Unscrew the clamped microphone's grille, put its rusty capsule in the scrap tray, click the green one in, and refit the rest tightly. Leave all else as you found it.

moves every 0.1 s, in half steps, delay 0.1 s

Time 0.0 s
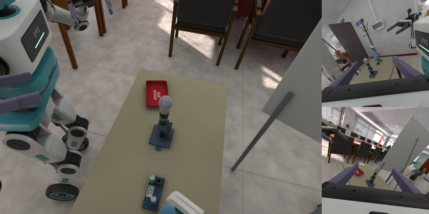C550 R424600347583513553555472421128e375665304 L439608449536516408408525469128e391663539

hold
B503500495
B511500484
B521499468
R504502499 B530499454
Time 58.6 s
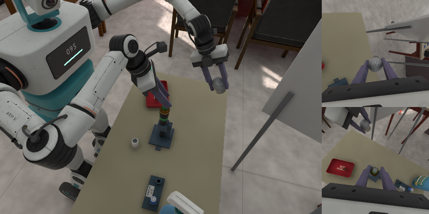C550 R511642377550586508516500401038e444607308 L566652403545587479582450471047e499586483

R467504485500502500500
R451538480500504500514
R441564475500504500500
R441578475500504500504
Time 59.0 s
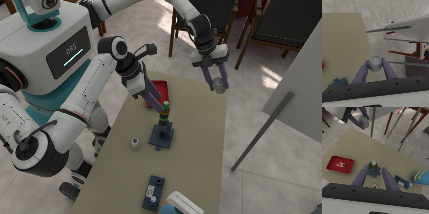C550 R501647372550586507513500401052e438610301 L566652403545587479582450471047e499586483

R443586477499504501500
R447590478499504501500
R451592480
R458592481501504501500
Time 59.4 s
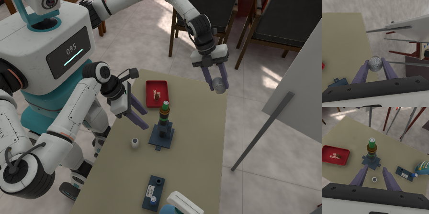C550 R490666367551586505511500401056e430621294 L566652403545587479582450471047e499586483

R464592485
R474582489
R483560494e482526495
R492538497
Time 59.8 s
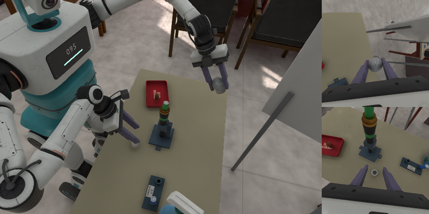C550 R484682365550586505509501400056e424629291 L566652403545587479582450471047e499586483

R499516499
hold
hold
R500500500
R500504500
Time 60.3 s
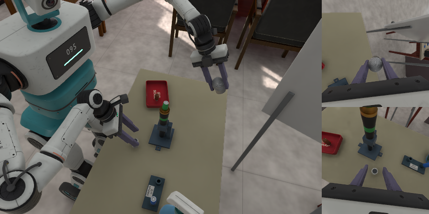C550 R484685365550586505509501400056e423631291 L566652403545587479582450471047e499586483

R500514500
R500526500497500500489
R500536500
R500540500500500500481
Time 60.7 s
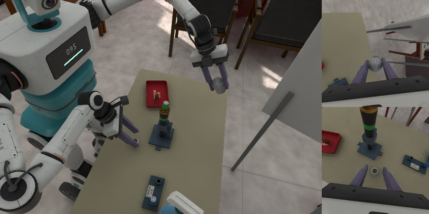C550 R484688365550586504509500400056e423633291 L566652403545587479582450471047e499586483

R500534500
R499522499
hold
hold
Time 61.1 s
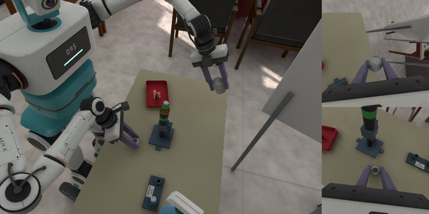C550 R484695365550586504509500400037e421637292 L566652403545587479582450471047e499586483

R500500500500500500483
hold
hold
hold
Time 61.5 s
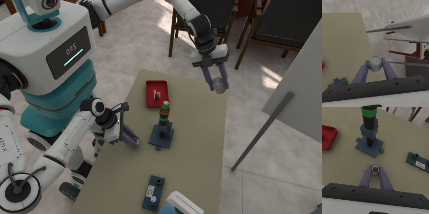C550 R484696365550586504509500400027e421637292 L566652403545587479582450471047e499586483

hold
R500500500500500500504
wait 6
R501482501
R501462501
R504434502e516462499
R507412502e520446498
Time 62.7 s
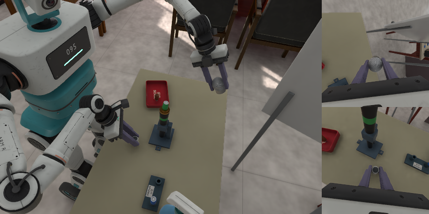C550 R484690365550586504509500400027e422635292 L566652403545587479582450471047e499586483

R511400506
R517396509
R524396511
R529398514500498500500
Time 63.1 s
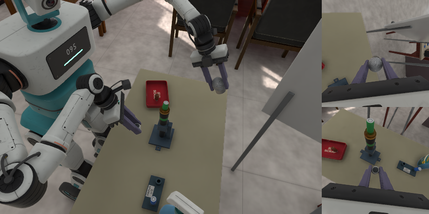C550 R487668366550586504509500400027e427623292 L566652403545587479582450471047e499586483

R536402515500496500500
R540404517
R546406520501498499500
R552410523501496499500e530446535
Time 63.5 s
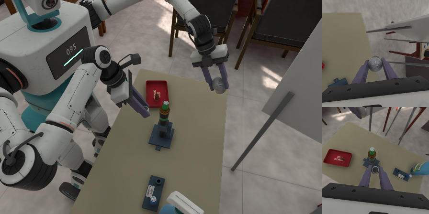C550 R495646369550587505511500401027e435611298 L566652403546587479582450471047e499586483

R560422523500496500500
R561438525499496499500
R553474522500496497500
R542508516
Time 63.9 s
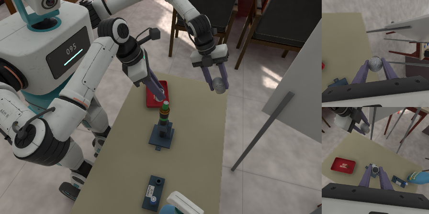C550 R508631375549587507515500401027e443601308 L566652404546587479582450471047e499586483

R524530508500498497500
R508534503
R501522501
hold
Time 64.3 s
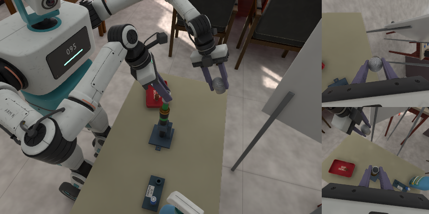C550 R511637377550586507516499401027e444603309 L566652403545587479582450471047e499586483

hold
hold
R500508497
R500518497
R499528499
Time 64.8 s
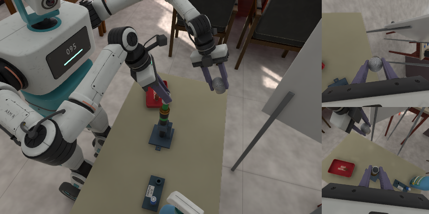C550 R511638376550586507516499401027e444604309 L566652403545587479582450471047e499586483

R500532500
R499536499
R499536499500500503500
R499532499
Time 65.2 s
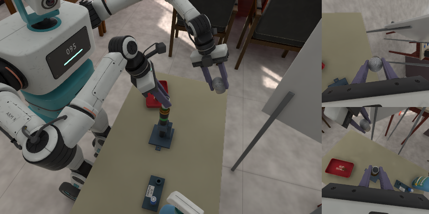C550 R512644376551586508516500401027e444608307 L566652404545587479582450471047e499586483

R497526500
hold
R499518499
hold
hold
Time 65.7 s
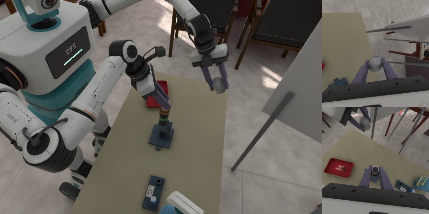C550 R512646377551586508516500401027e443610307 L566652404546586479582450471047e499586483

R499510499
R499502499500500503520
R499500499
hold
hold
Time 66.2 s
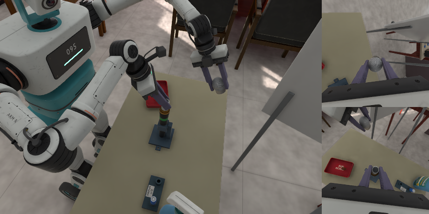C550 R511646376550586508516500401027e443609307 L566652404545587479582450471047e499586483

hold
hold
R500496500 L500498500
R500484500 L493486496
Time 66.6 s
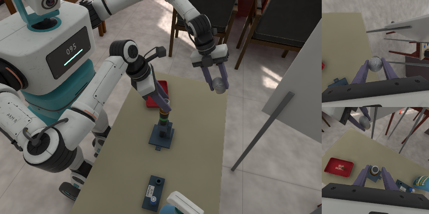C550 R511646376550586508516500401047e443609307 L566652403545587479582450471047e499586483

R500468500 L483472491501498504500
R499454499 L461460482502496511500
R493446493500502500505 L440454471504494516500
R480450470500508503500 L424454462506492519500
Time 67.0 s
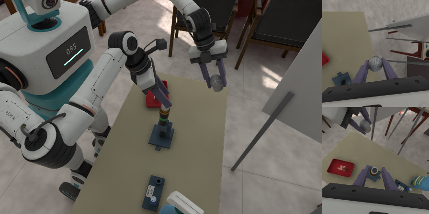C550 R511639376550586508516500401047e444606308 L560645400541589481585455473047e499583481

R464458443500516503512 L417460457508492523500
R452470425501520504500 L414464454508492523500
R445478417501522504505 L411468454508492523500
R442488414501524504500 L410472456508490523500
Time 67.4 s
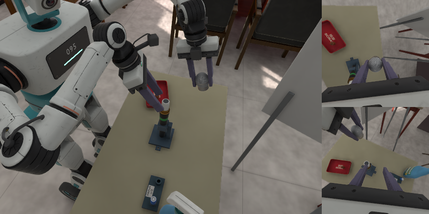C550 R503630363548587502504501400064e438601302 L542636391527595488593471476047e497577471

R442494412498524504504e438494451 L410478456509490524500
R444498410498524504500e425482452 L408484454509490524500
R442500412501524504500e420484455 L410490456509490524500
R441506413501524504500 L419502460508492520500
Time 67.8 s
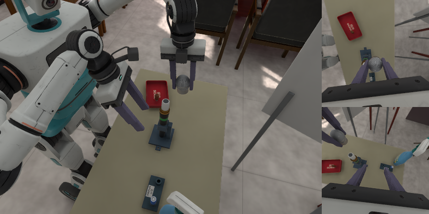C550 R490629344546588494486501401068e423600291 L522632381510599496598489482047e494573457

R442512414500524503500 L435516468506494516500
R446520419499524501500 L461524482504496510500
R452526427499520501503 L485526492
R468528451499514501500 L497518500
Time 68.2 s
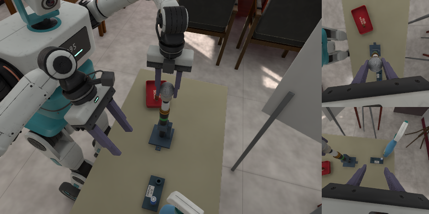C550 R478632325544589486468501405068e406602283 L510635376500600501599500486047e492574448

R483526472499508501500 L501506501499500501500
R493518490
hold
hold
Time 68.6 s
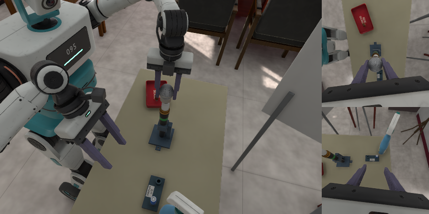C550 R474637320542589484464500407068e398606280 L510637376500600500599500486047e493575449

hold
hold
hold
hold
L501514499
